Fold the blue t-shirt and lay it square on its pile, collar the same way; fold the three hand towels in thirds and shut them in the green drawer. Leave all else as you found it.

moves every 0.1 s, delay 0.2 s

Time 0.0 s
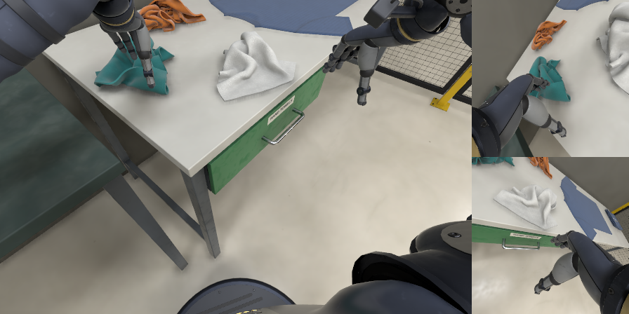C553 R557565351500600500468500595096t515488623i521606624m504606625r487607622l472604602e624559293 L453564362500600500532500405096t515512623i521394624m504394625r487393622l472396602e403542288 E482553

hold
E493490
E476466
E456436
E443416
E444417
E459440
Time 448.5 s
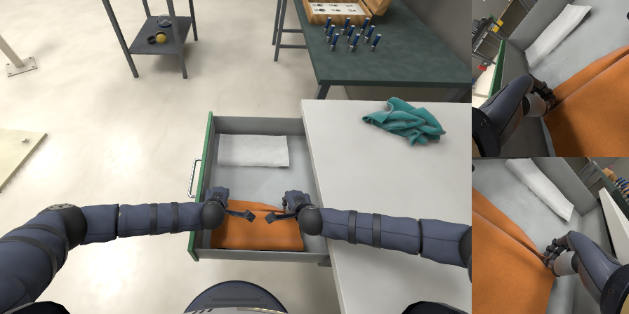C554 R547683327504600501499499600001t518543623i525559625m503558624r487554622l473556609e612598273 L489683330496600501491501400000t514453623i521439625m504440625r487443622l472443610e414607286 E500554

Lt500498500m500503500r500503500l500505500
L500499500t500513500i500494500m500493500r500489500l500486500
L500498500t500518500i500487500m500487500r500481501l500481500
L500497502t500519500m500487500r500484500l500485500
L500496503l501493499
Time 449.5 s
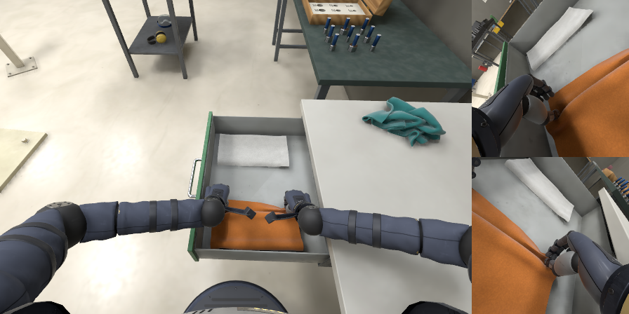C554 R547683327504600501499499600000t516544622i519560625m504558624r487553622l473556609e612598273 L489681331496600502491502400030t515476625i521430625m503430625r487430622l472428609e414606286 E500554

L501499503
hold
L500500501
hold
hold
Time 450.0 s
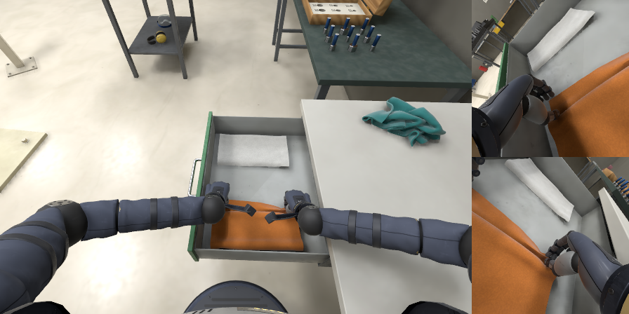C554 R547683327504600501499499600000t516544622i519560625m504558624r487553622l473556609e612598273 L489680333496600502491502400030t515476625i521430625m503430625r487430622l472428609e415606287 E500554

hold
L500501501
L500502503501500499500
L501503504
L500505504501499500500
L500505502502499500500
L500504500502500500500
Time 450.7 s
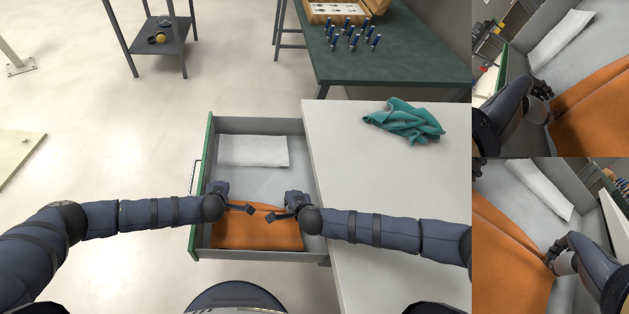C554 R547683327504600501499499600000t516544622i519560625m504558624r487553622l473556609e612598273 L489681334497600503491503400030t515476625i521430625m504430625r487430622l472428609e415606287 E500554

L500504498
L500504497
L501503496
L501502496
hold
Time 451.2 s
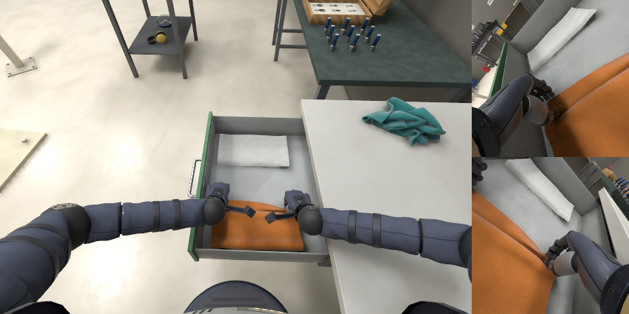C554 R547683327504600501499499600000t516544622i519560625m504558624r487553622l473556609e612598273 L489684334497600505491505401030t515476625i521430625m504430625r487430622l472428609e416607286 E500554

hold
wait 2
L499502500
L499503500
L500504500
hold
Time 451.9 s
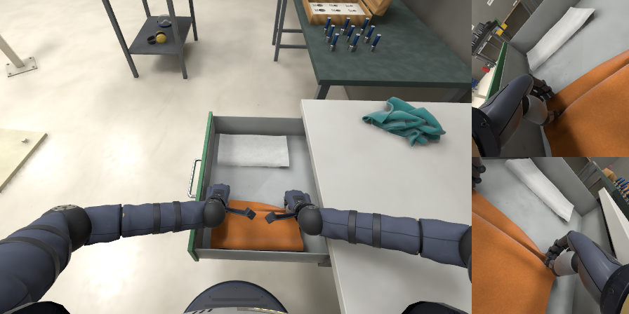C554 R547683327504600501499499600000t516544622i519560625m504558624r487553622l473556609e612598273 L490684333497600505491505401030t515476625i521430625m503430625r487430622l472428609e416608285 E500554

L500503500
Lt501501500
L499504500
Lt502500499
L499503500
Lt502500500
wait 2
Lt501497501i500505500m500505500r500505500l501505500
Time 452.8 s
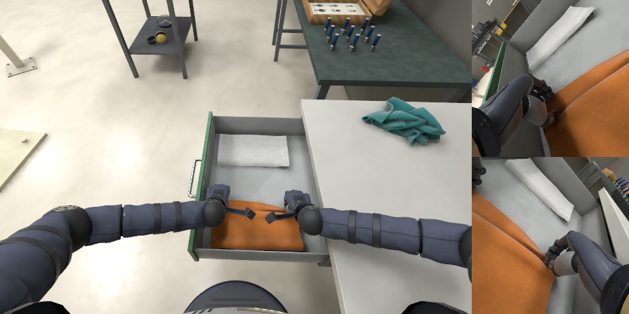C554 R547683327504600501499499600000t516544622i519560625m504558624r487553622l473556609e612598273 L490685334497600505491505401031t515476624i521430625m504430625r487430622l472428609e416608285 E500554

L499503499
Lt500496500i500505500m500505500r500505500l500505500
R500500500 L499503498t500495500i500506500m500505500r500505500l500505500
Lt500495500m500505500r500505500l500505500
L499503499t501495500i500506500m500505500r500505500l500505500
L499503499t501495500i500506500m500505500r500505500l500505500
